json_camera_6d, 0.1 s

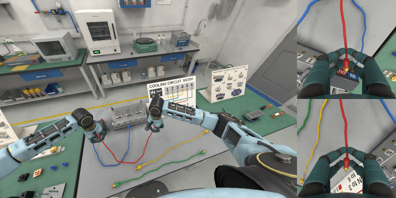R 40 186 638, 0 70 71, -81 -42 41, 0, tips 19 -7 132, 19 8 132, -19 13 131, -19 -13 130. L -301 237 609, 0 70 71, -74 48 -47, 0, tips 19 7 132, 19 -9 132, -19 -14 131, -19 12 131. Base. Camera 716, 0 -70 -72
{"right": {"position": [0.040, 0.186, 0.638], "rotation": [-0.581, 0.580, -0.571, -0.814, -0.415, 0.406], "gripper": 0.000, "thumb": [0.019, -0.007, 0.132], "index": [0.019, 0.008, 0.132], "middle": [-0.019, 0.013, 0.131], "ring": [-0.019, -0.013, 0.130]}, "left": {"position": [-0.301, 0.237, 0.609], "rotation": [0.669, 0.529, -0.521, -0.743, 0.479, -0.468], "gripper": 0.000, "thumb": [0.019, 0.007, 0.132], "index": [0.019, -0.009, 0.132], "middle": [-0.019, -0.014, 0.131], "ring": [-0.019, 0.012, 0.131]}, "base": [0.000, 0.000, 0.000]}

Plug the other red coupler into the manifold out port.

{"right": {"position": [0.016, 0.185, 0.644], "rotation": [-0.390, 0.656, -0.646, -0.921, -0.286, 0.266], "gripper": 0.000, "thumb": [0.018, 0.022, 0.113], "index": [0.019, -0.031, 0.102], "middle": [-0.019, -0.025, 0.105], "ring": [-0.019, 0.023, 0.106]}, "left": {"position": [-0.306, 0.238, 0.609], "rotation": [0.587, 0.576, -0.569, -0.809, 0.420, -0.411], "gripper": 0.000, "thumb": [0.019, -0.021, 0.113], "index": [0.019, 0.030, 0.102], "middle": [-0.019, 0.024, 0.105], "ring": [-0.019, -0.026, 0.104]}, "base": [0.000, 0.000, 0.000]}
